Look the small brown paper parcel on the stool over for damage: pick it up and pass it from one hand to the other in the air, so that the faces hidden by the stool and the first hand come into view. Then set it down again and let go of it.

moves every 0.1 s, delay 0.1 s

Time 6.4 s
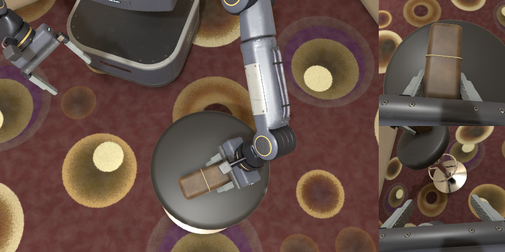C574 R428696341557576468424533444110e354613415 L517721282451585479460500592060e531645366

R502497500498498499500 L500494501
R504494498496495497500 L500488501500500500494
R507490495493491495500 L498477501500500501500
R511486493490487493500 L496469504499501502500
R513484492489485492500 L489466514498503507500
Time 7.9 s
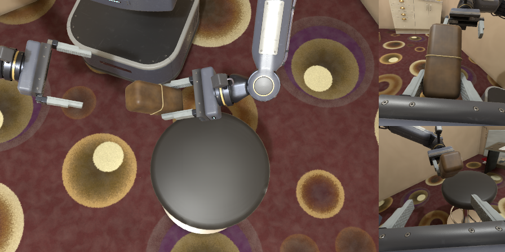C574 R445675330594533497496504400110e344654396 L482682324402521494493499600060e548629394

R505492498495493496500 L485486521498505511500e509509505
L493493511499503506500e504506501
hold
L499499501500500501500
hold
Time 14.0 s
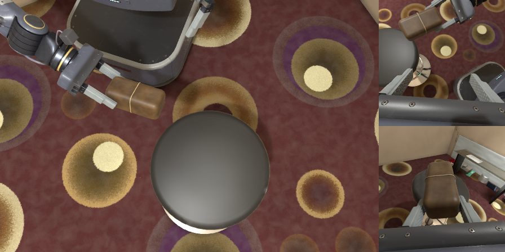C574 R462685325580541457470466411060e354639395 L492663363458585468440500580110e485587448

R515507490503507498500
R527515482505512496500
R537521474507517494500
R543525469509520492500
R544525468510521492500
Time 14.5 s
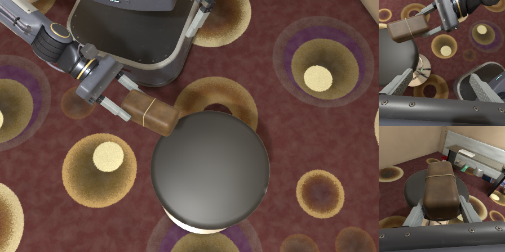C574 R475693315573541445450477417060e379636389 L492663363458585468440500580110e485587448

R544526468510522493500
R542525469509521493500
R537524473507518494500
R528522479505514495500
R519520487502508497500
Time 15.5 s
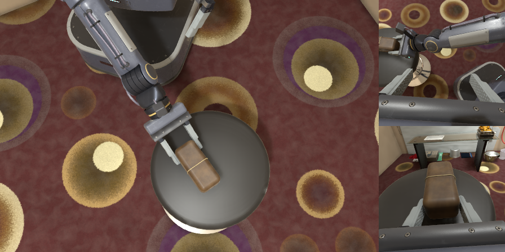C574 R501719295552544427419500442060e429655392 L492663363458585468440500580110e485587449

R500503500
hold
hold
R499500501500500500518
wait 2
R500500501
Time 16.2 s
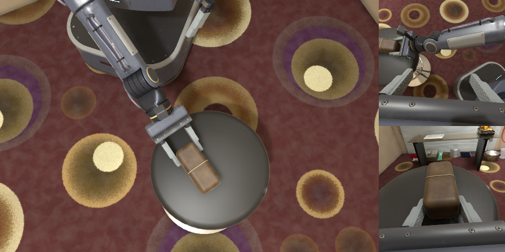C574 R502721295552544427418500442064e429656391 L492663363458585468440500580110e485587448

hold
hold
R498495503499500500532
R494490508
R488480516500500500500
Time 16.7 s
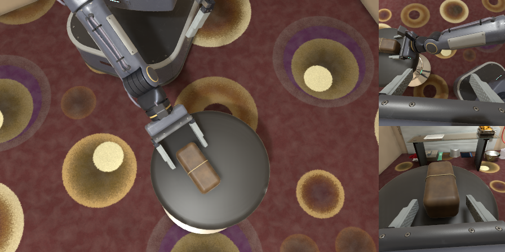C574 R500719296552543427418500442106e427653391 L492663363458585468440500580110e485587448

R482469525
R478462531
R477461533
R480467528
R486476520
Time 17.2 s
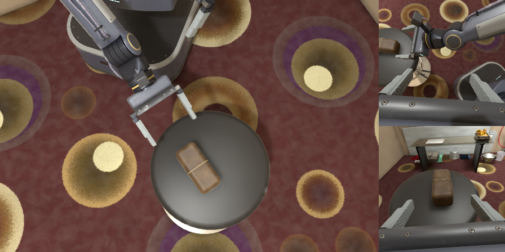C574 R490701311552544427419500442110e415627397 L492663363458585468440500580110e485587448

R492487512
hold
hold
hold
hold
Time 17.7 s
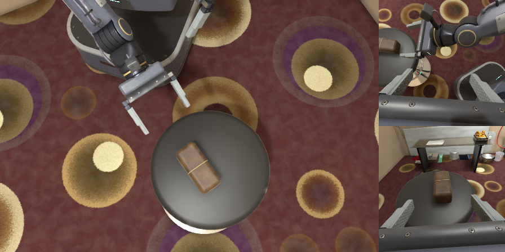C574 R488698314552544427419500442110e413623399 L492663363458585468440500580110e485587448

hold
hold
hold
hold
hold
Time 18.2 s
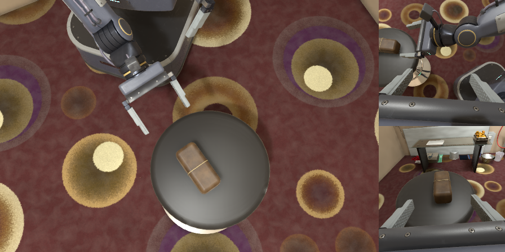C574 R488698314552544427418500442110e413623399 L492663363458585468440500580110e485587448

done
